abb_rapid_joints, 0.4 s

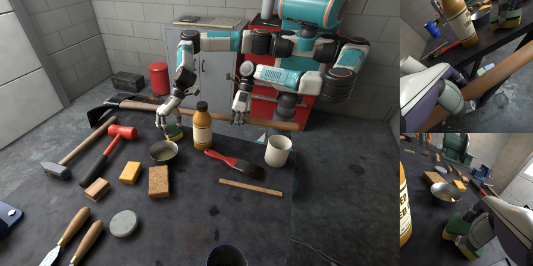R joints 97 79 -97 104 51 -51 78, 590 -436 31, 25 17 -95, 83 -54 13, 37, tips 18 15 123, 20 68 123, 4 67 123, -13 67 120, -28 63 108. L joints 96 -9 -96 103 -124 94 -58, 396 -222 2, -5 -15 -99, -99 -12 7, 28, tips 15 -22 122, 20 -66 123, 4 -65 122, -13 -66 119, -28 -65 108. Torso joints 319. Camera 1171 -63 595, -70 -29 -65, -37 93 -2
T_ROB_R: MoveAbsJ [96.9,79.2,-96.9,103.9,51.4,-50.9,77.7], vmax, fine, tool0;
T_ROB_R: g_MoveTo 37.0;
T_ROB_R: Set_thumb [17.8,15.3,123.0];
T_ROB_R: Set_index [20.5,67.7,122.7];
T_ROB_R: Set_middle [4.0,67.1,123.4];
T_ROB_R: Set_ring [-13.0,67.0,120.1];
T_ROB_R: Set_little [-28.0,63.0,108.0];
T_ROB_L: MoveAbsJ [95.9,-8.9,-95.7,102.6,-124.1,94.5,-58.3], vmax, fine, tool0;
T_ROB_L: g_MoveTo 27.7;
T_ROB_L: Set_thumb [14.6,-22.5,122.3];
T_ROB_L: Set_index [20.3,-65.7,123.0];
T_ROB_L: Set_middle [3.8,-64.6,122.3];
T_ROB_L: Set_ring [-12.6,-65.6,119.4];
T_ROB_L: Set_little [-28.5,-65.2,108.3];
Set_torso [318.7];

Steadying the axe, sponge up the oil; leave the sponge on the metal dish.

T_ROB_R: MoveAbsJ [99.2,75.5,-100.1,92.0,58.2,-45.5,69.3], vmax, fine, tool0;
T_ROB_R: g_MoveTo 21.5;
T_ROB_R: Set_thumb [15.5,24.8,121.6];
T_ROB_R: Set_index [20.4,63.9,122.4];
T_ROB_R: Set_middle [4.5,64.9,123.1];
T_ROB_R: Set_ring [-12.7,64.4,119.3];
T_ROB_R: Set_little [-27.0,62.8,107.8];
T_ROB_L: MoveAbsJ [95.8,-9.0,-95.7,102.4,-124.0,94.6,-58.2], vmax, fine, tool0;
T_ROB_L: g_MoveTo 12.6;
T_ROB_L: Set_thumb [16.8,-45.1,115.3];
T_ROB_L: Set_index [20.0,-52.7,120.0];
T_ROB_L: Set_middle [4.2,-59.6,120.5];
T_ROB_L: Set_ring [-12.6,-63.2,118.9];
T_ROB_L: Set_little [-28.4,-61.3,108.1];
